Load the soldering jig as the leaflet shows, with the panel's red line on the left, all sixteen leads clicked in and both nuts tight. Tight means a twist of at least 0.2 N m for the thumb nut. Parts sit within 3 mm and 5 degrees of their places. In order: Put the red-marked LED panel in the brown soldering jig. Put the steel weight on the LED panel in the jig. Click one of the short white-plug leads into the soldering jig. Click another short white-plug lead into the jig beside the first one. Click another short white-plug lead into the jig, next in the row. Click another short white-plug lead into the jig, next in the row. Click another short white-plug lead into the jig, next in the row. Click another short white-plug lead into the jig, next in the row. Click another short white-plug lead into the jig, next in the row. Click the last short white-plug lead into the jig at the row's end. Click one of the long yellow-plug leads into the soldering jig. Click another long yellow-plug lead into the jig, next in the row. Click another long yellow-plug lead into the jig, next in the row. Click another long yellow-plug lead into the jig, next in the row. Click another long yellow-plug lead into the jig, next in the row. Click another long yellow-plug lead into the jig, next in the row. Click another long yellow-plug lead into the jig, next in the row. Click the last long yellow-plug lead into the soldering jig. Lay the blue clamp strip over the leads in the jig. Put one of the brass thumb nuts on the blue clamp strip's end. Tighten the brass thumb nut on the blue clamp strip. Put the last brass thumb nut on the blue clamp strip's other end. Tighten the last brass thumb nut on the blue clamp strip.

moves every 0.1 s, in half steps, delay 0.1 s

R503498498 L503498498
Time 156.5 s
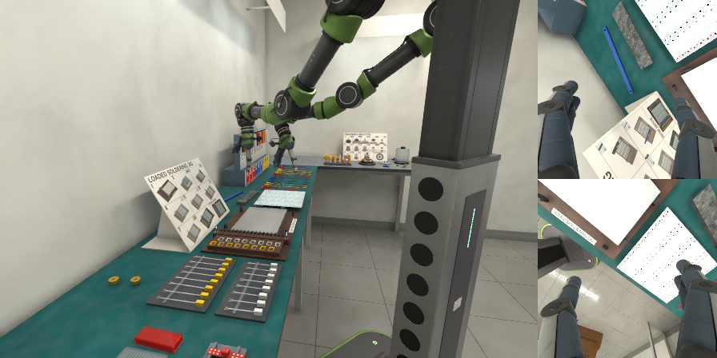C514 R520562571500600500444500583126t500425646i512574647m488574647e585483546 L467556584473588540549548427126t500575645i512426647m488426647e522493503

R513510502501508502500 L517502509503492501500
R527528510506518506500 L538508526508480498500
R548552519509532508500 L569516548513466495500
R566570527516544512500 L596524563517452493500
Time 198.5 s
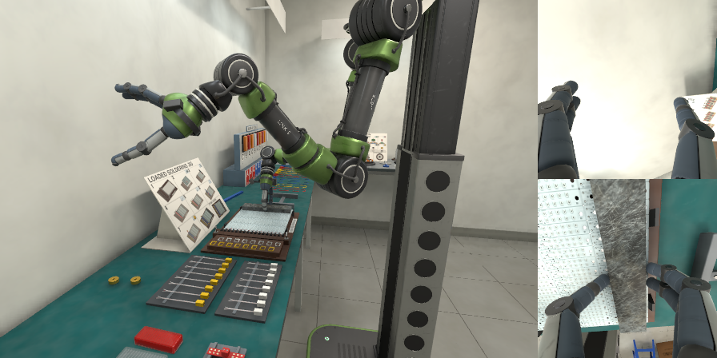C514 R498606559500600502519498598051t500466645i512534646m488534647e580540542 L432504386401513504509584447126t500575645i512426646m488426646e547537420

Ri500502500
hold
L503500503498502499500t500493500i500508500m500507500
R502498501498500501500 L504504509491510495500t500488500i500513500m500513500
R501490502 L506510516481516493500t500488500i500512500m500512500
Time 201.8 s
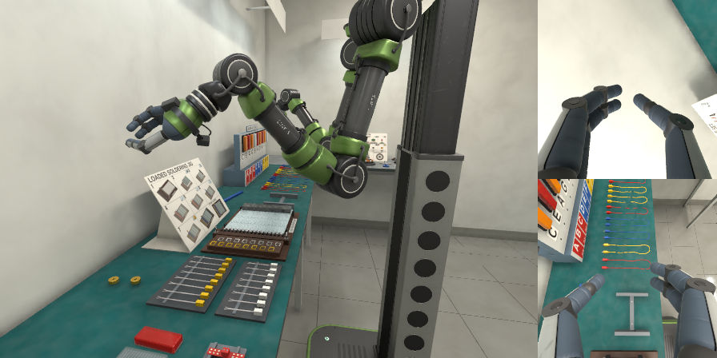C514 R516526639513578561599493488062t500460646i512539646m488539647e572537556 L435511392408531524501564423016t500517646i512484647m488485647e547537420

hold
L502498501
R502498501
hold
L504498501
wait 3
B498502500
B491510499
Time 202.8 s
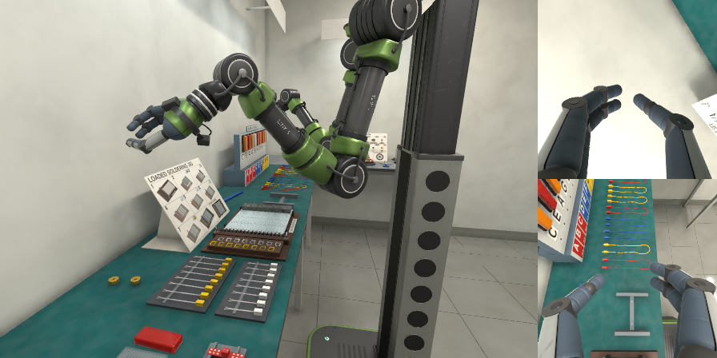C514 R515526639513578561599493488062t500460646i512539646m488539647e572537556 L435511392408531524501564423016t500517646i512484647m488485647e547537420

B480523498
B471533498
B468537498
L509500484 B471534498
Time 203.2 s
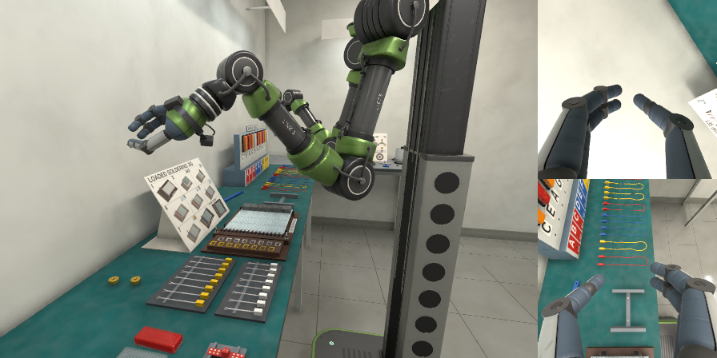C514 R521527632513578561599492488062t500460646i512539646m488539647e578537547 L439511386408531525501563423016t500517646i512484647m488484647e552537411

B479524499
B490511499
R490514520
hold
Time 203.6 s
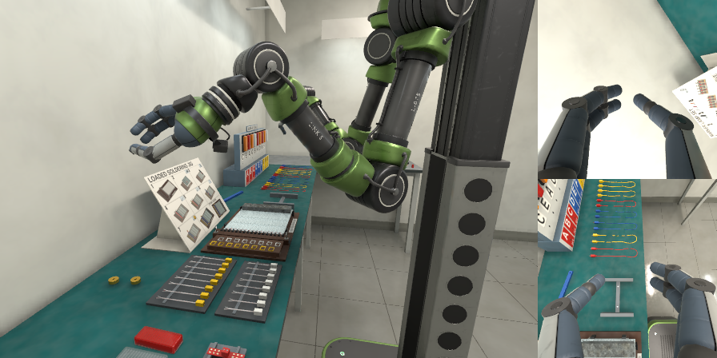C514 R530524616513577562599494488062t500460646i512539646m488539647e585537535 L448511370408530525500565424016t500517646i512484647m488484647e559537399

hold
hold
hold
hold
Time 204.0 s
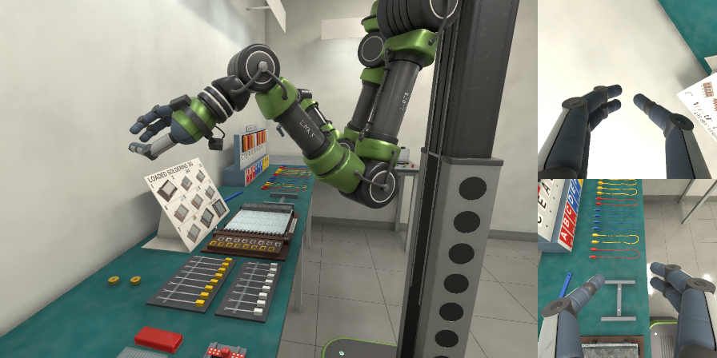C514 R528527621514578561599493488062t500460646i512539646m488539647e585537536 L445511375408531525500564423016t500517646i512484647m488484647e558537400

hold
hold
hold
hold
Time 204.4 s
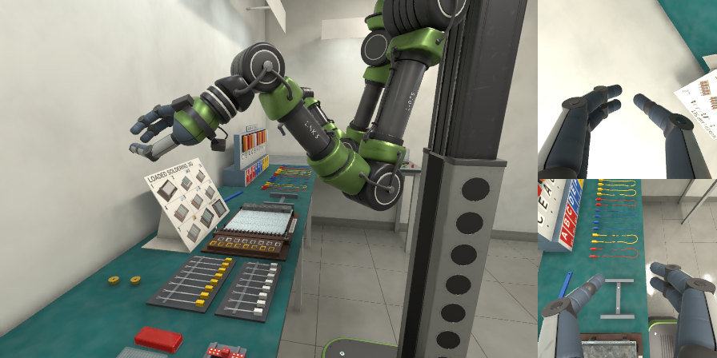C514 R529526618513578561599493488062t500460646i512539646m488539647e585537535 L446511373408531525500564423016t500517646i512484647m488484647e558537399

hold
hold
L504518516500504494500
L502540540499506487500
